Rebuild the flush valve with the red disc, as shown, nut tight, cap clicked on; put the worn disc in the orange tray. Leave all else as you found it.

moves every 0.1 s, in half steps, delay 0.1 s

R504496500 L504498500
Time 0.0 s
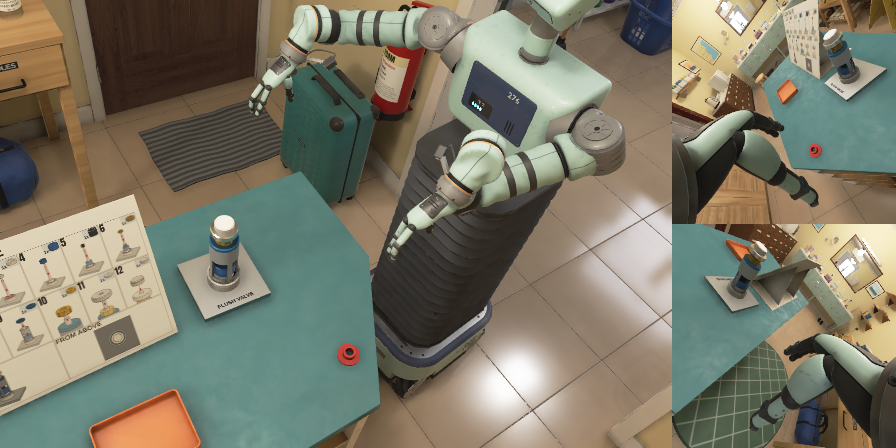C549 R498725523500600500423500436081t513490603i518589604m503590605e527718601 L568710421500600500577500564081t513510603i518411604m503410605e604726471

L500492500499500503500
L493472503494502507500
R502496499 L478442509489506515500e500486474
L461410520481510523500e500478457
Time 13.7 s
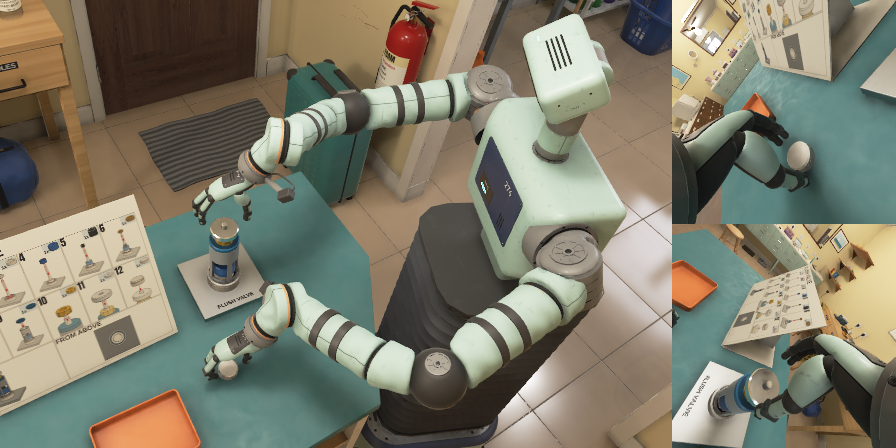C549 R482719431500600500402500479068t513499604i518579605m503580605e539702498 L491766381500600500589500546052t512494605i518429606m503430605e574705352

hold
hold
hold
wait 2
R504496505 L503496503t500499500
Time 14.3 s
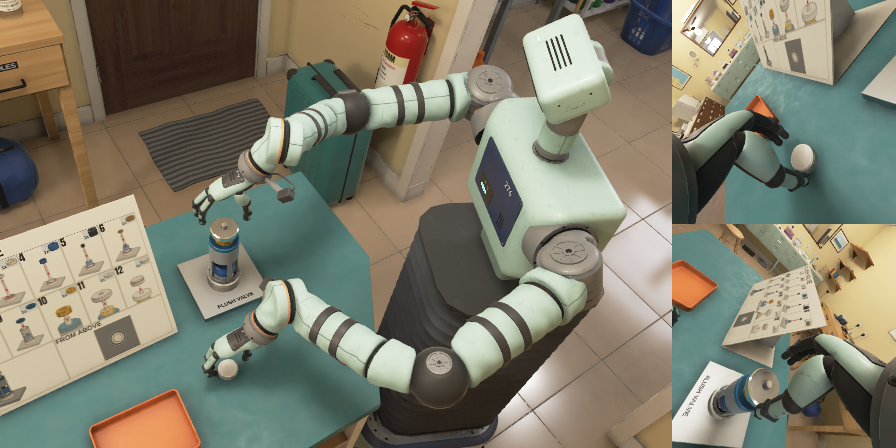C549 R482719431500600500402500479068t513499604i518579605m503580605e539702498 L491766381500600500589500546051t512493605i518429606m503430605e574705352

L502496506
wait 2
L503496501
hold
R503500503
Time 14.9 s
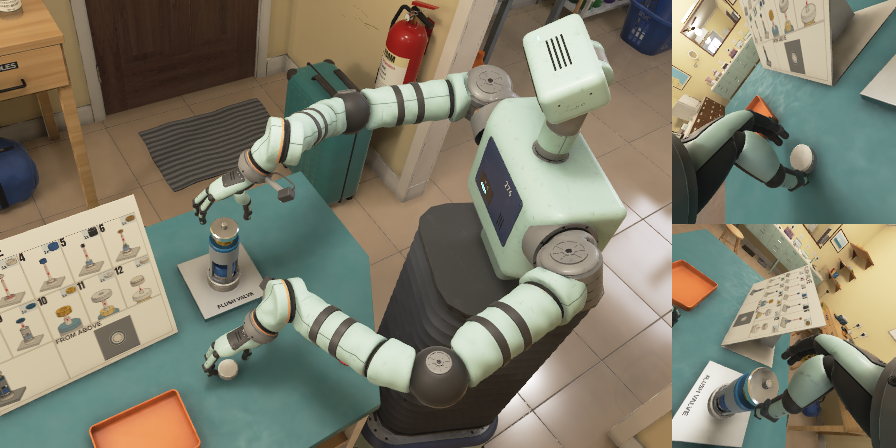C549 R482719432500600500402500479068t513499604i518579605m503580605e539702498 L491765382500600500589500546050t512492605i518429606m503430605e574705352

R501508504
R501520504
R501534504
R501534504t500507500i500493500m500494500
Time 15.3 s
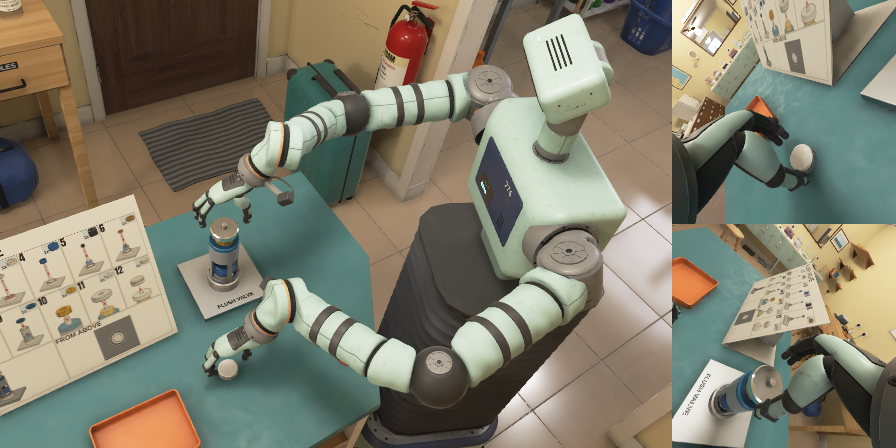C549 R482724432500600500402500479068t513499604i518579605m503580605e539705499 L491765382500600500589500546050t512492605i518429606m503430605e574705352

R501524504t500512500i500487500m500489500
R503514503t500512500m500488500
Rt500505500i500494500m500495500
Ri500499500m500499500
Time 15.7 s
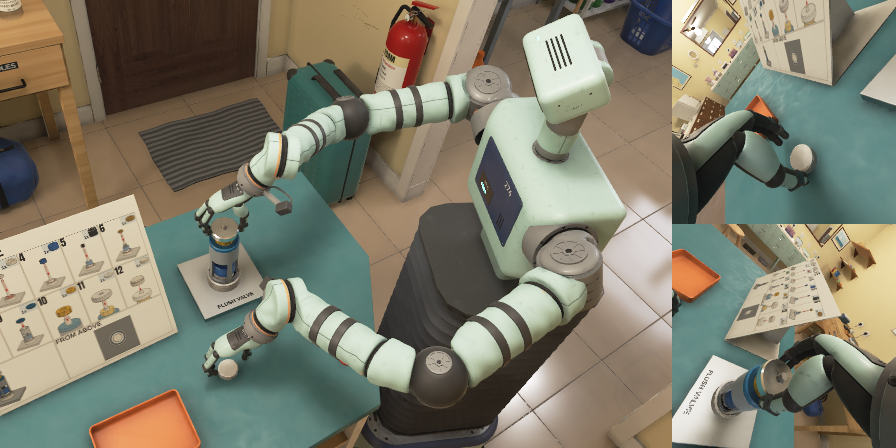C549 R482728432500600500402500479048t513509604i518569605m504569605e540707499 L491765382500600500589500546050t512492605i518429606m503430605e574705352

Rt500505500i500496500m500499500
Rt501512499i500492499m500497499
Rt501517498i500488499m500495499
hold
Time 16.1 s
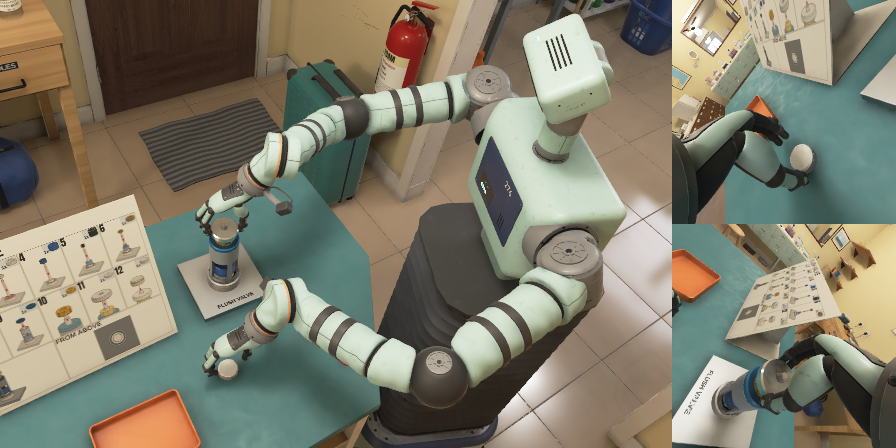C549 R482728432500600500402500479046t513510604i518568605m504569605e540707499 L491765382500600500589500546050t512492605i518429606m503430605e574705352

Rt501517498i499487499m500494500
R501492504
R501486504m500495499
R503476503
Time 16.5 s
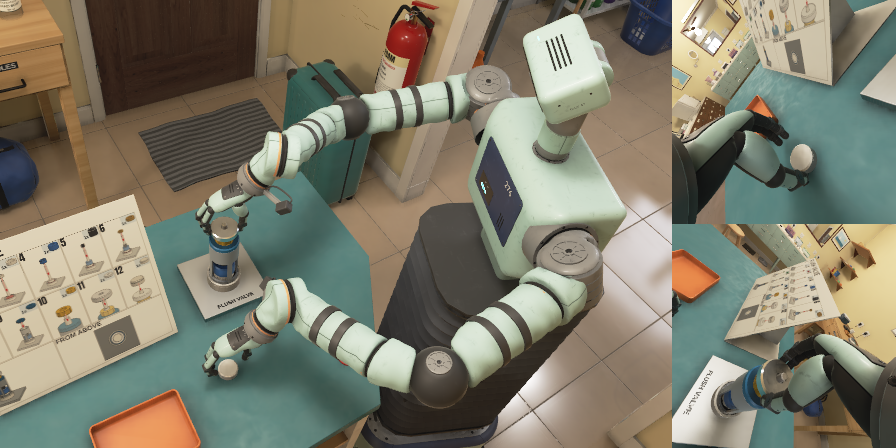C549 R482727432500600500402500479045t513510604i517567605m503568606e540707499 L491766382500600500589500546050t512492605i518429606m503430605e574705352

R503464503
R503462503
R503470501
R503482501
